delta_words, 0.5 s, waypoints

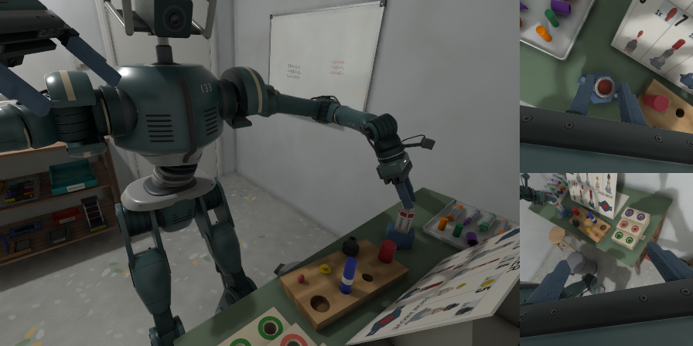R -222 46 338, 74 68 -4, -17 13 -98, 110. L 404 357 599, 42 85 -32, -61 0 -79, 34. Base. Camera 496, 1 43 90, 100 -2 0

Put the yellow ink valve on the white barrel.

R right 0 L left 24 up 12 near 14 cw 3 close 5 B500500500
